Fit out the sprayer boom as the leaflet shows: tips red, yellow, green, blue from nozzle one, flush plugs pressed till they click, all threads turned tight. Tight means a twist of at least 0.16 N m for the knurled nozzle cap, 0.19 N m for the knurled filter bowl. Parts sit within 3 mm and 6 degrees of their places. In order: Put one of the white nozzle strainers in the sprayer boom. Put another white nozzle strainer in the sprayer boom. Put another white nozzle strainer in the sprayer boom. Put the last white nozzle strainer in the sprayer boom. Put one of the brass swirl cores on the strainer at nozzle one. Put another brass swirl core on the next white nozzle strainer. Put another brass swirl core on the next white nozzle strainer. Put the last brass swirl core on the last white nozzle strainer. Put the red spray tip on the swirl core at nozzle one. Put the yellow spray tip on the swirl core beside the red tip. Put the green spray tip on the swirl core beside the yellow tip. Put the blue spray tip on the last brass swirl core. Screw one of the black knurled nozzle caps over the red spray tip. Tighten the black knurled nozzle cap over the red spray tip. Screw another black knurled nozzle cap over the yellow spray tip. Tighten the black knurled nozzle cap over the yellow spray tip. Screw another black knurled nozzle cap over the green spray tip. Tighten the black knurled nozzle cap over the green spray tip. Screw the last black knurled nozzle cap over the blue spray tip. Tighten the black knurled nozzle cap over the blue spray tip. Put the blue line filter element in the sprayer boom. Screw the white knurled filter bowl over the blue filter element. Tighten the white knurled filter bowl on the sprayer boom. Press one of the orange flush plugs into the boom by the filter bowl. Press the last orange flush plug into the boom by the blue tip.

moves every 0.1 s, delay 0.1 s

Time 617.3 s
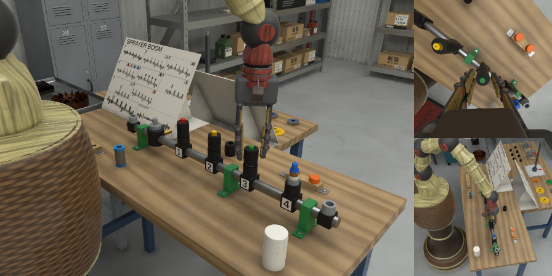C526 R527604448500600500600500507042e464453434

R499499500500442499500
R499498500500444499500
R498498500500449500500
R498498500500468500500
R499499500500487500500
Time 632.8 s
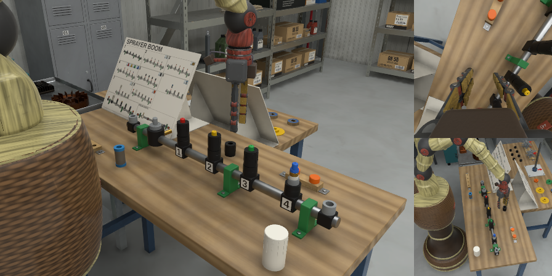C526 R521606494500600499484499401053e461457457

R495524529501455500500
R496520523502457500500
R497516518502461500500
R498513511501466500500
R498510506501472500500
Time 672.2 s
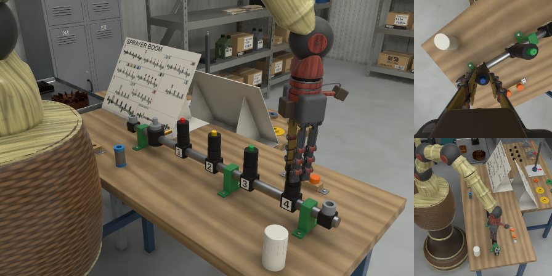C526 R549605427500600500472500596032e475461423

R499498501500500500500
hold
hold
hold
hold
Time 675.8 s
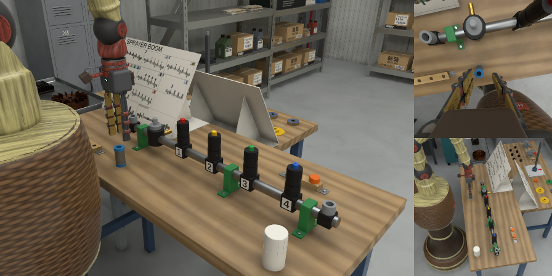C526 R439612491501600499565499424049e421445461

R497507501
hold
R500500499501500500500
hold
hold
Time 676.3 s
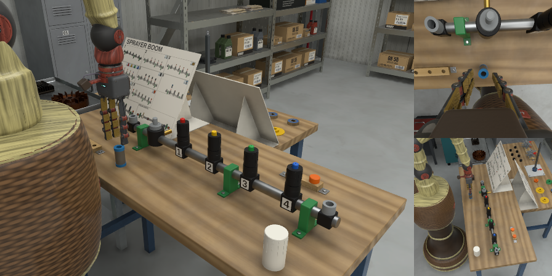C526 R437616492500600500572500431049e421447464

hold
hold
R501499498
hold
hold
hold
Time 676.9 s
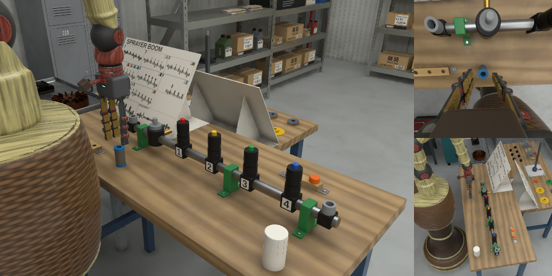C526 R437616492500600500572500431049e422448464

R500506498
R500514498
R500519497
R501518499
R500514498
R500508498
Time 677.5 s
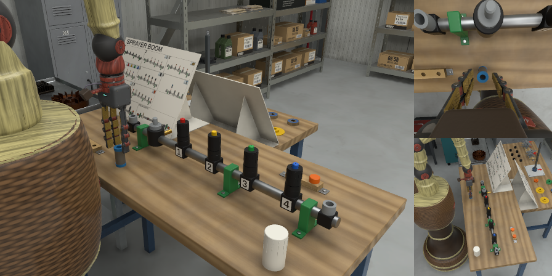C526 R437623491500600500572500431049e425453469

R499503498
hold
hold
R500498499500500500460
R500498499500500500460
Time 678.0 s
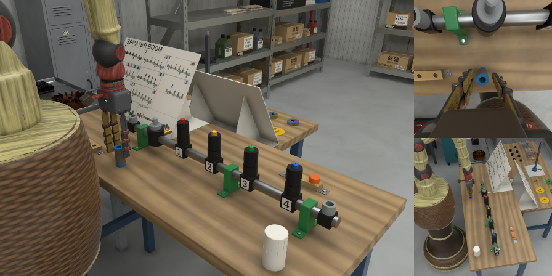C526 R437626491500600500572500431049e426455471

R500498499500500500460
hold
hold
R500499498500500500460
R500499498500500500464
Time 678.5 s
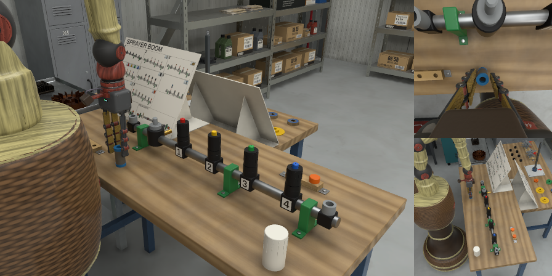C526 R437626491500600500572500431032e426455471

hold
hold
hold
hold
hold
R500492499
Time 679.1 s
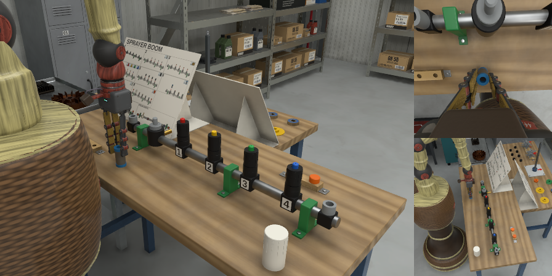C526 R437626491500600500572500431028e426455471

R501485500
R505474504
R510468507
R515463512
R518461514
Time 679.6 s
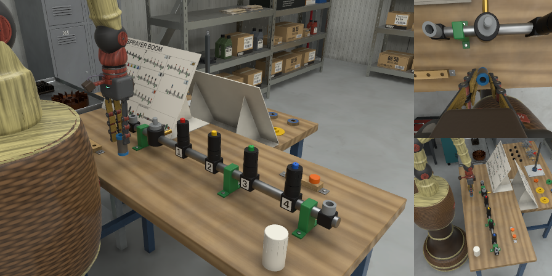C526 R439617493500600500572500431028e423449465

R521459517
R523459518
R522464517500500500500
R520470515
R518478513
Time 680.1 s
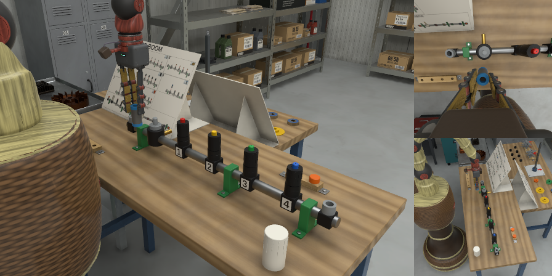C526 R450596502500600500572500431028e421439456

R517484513
R518491514
R519496515
R514502511
R508506506
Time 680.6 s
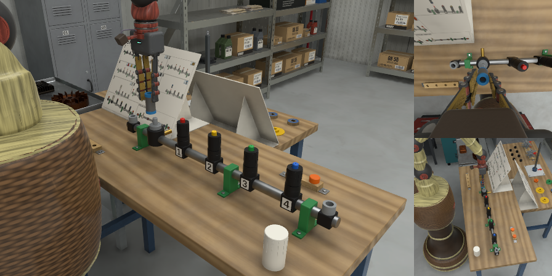C526 R460591510500600500572500431028e423439457

R503506501
R501504499
R500501498
hold
hold
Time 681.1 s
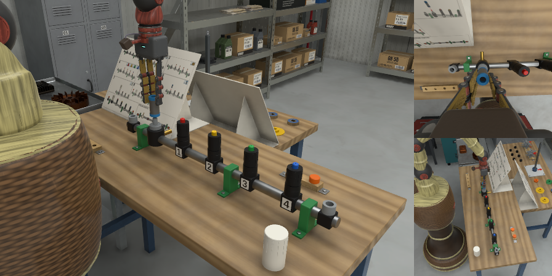C526 R461594511500600500572500431028e426441460

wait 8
R499500499
R499502499
R499504499
R499504498
R499504498
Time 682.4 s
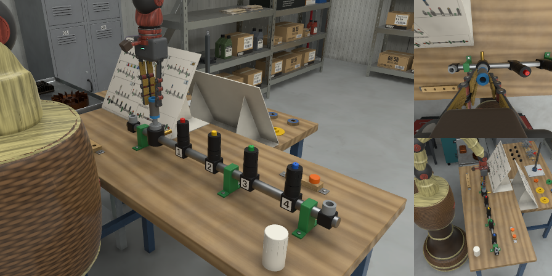C526 R461596511500600500572500431028e426441461

R500505498
R500507499
R500508499
R500506499
R500504499
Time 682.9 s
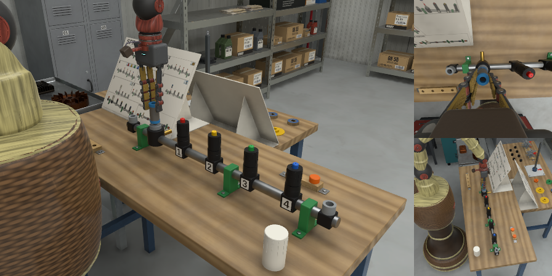C526 R461599511500600500572500431028e428444463

R499502498
R499501498
hold
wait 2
R500499499500500500517
hold
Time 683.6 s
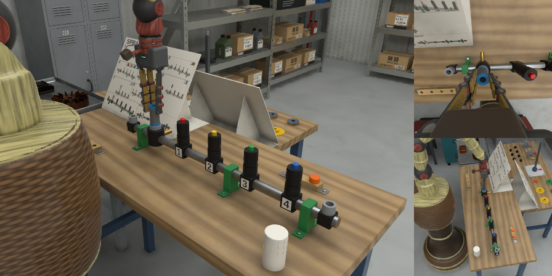C526 R461601511500600500572500431028e428445464

hold
hold
R499498498
hold
hold
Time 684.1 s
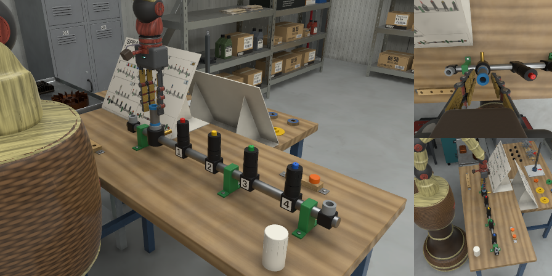C526 R461601511500600500572500431045e428445464

hold
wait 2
R500491499
R500484498
R501477497
R502477494500500500520
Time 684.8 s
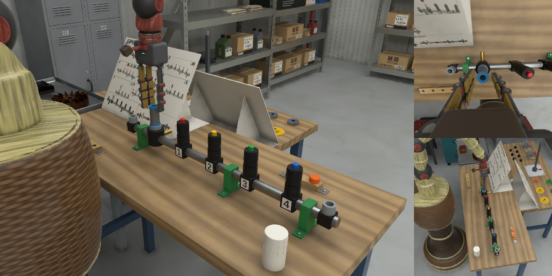C526 R461598511500600500572500431045e427443463

R506481490
R509487484
R514492477
R518494470
R524496460
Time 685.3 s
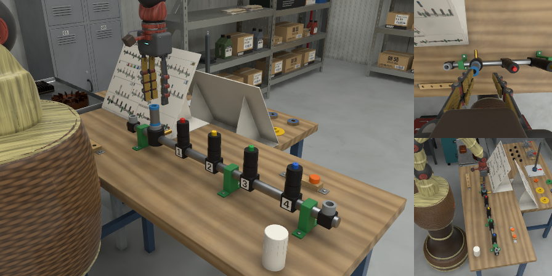C526 R466591504500600500572500431053e426439455

R527498453500500500500
R530499450
R529501450
R530502450
R530504450
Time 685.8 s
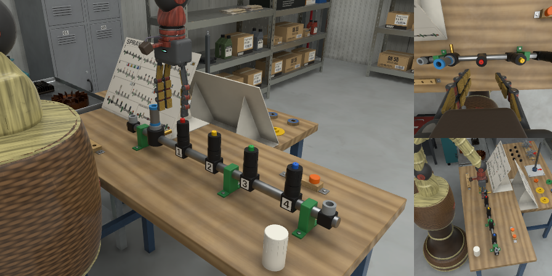C526 R480591480499600501572501431065e430437445

R530505450
R529507450
R529508450
R529509451
R530509451
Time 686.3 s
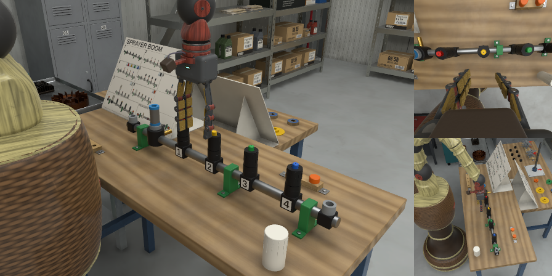C526 R494594458499600501572501431065e439439436

R529510451
R530510451
R529510451
R529509451
R529509452
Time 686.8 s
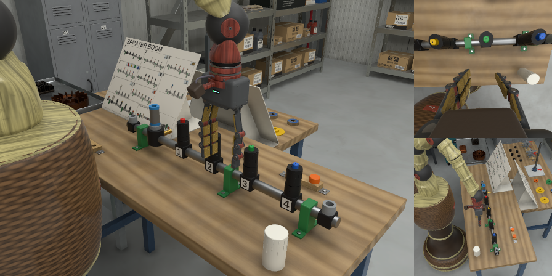C526 R510600431499600501572501431065e451444426

R529509452499500499500
R529510452
R529509452
R528509454
R525508459
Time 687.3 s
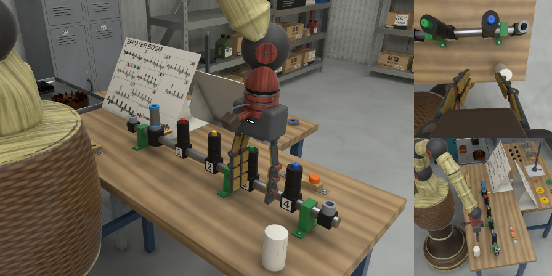C526 R525605406499600501572501431065e463452413

R520508466
R514507476
R509507484
R504507492
R501506498
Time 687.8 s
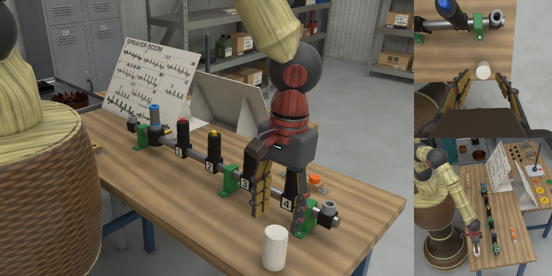C526 R534610392499600500572501431065e470459405

hold
hold
hold
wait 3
R498499501
R498498502
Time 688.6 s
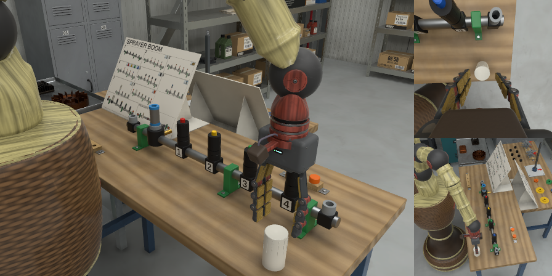C526 R534611392500600500572500431065e471460405

hold
hold
R498499500
hold
hold
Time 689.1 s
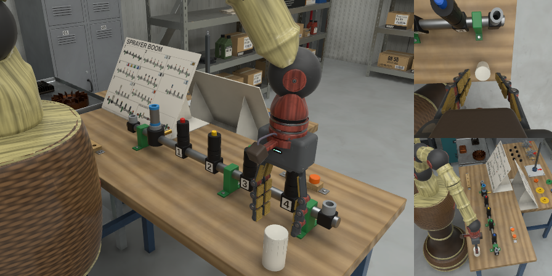C526 R534611392500600500572500431065e471460405

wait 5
R499503500
R498508500
R498515501
R499518501
R498517501
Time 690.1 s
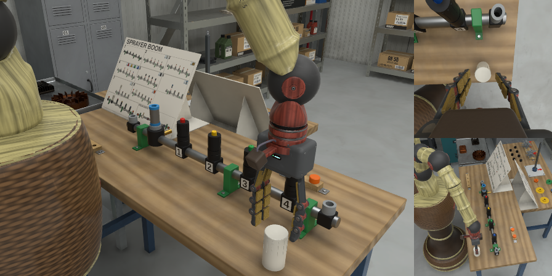C526 R534615392500600500572500431065e473462405

R498512500
R499506500
R499503500
R499501500
hold
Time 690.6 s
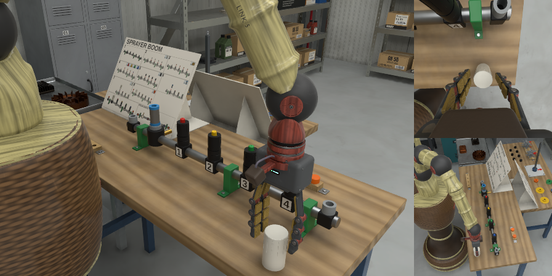C526 R534622393500600500572500431065e476467404

hold
R498498500500500500460
R498498500500500500460
R499498500500500500460
hold
R499498501
R498498501500500500460
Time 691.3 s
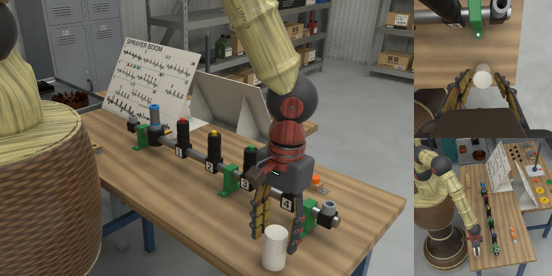C526 R534622392500600500572500431060e476467404

R498498500500500500460
R499498500500500500460
R499498500500500499490
R499498500500500499490
R498498500500500500490
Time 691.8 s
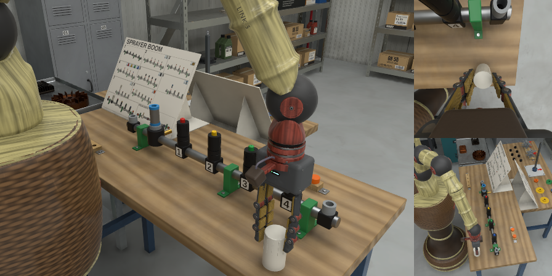C526 R534622392500600500572500431044e476467404

hold
hold
hold
hold
R499491501
R498484502
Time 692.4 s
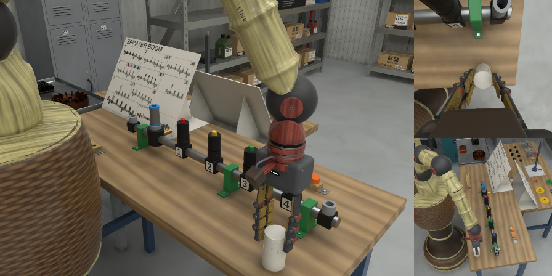C526 R534622392500600500572500431044e476467404

R494477508
R489476515
R486477521
R484480525
R480480531
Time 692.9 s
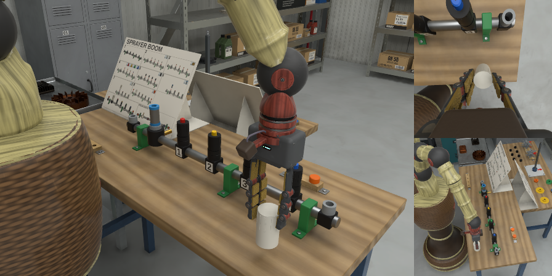C526 R530612399500600500572499431044e470459408

R476478537
R473476542
R471476544
R471476544
R471476544
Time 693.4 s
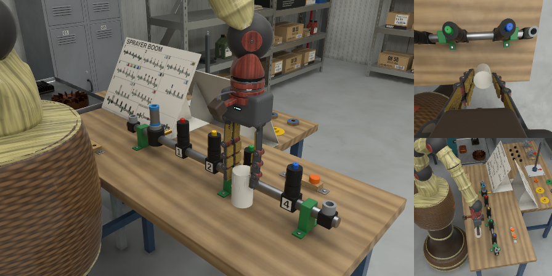C526 R519602417501600499572499431044e458448418

R472476544
R472476544
R472476544
R471476544
R471476544
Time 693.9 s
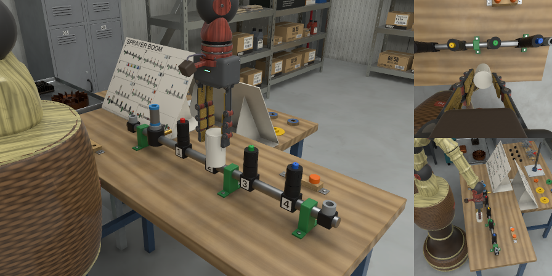C526 R504590442501600499572499431044e443439428

R471477544
R472479545
R471483546
R471487546
R470491547
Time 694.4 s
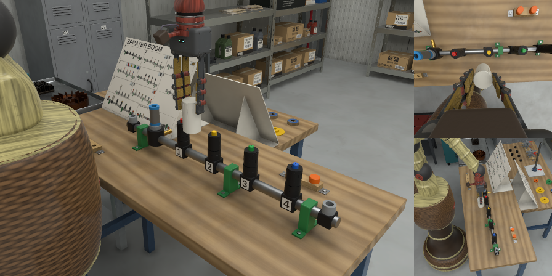C526 R489580465501600499572499431044e428433434

R470493547
R470494547
R470495547
R470496547
R471497546
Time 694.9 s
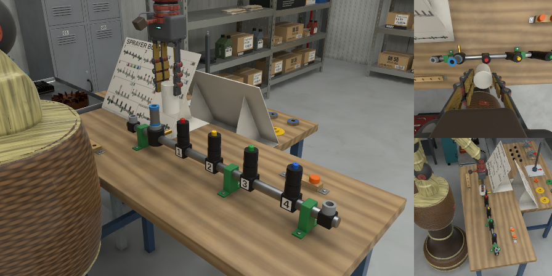C526 R474577489501600499572499431044e422432441

R472498544501500501500
R476499538
R480500530
R487503520
R492506511
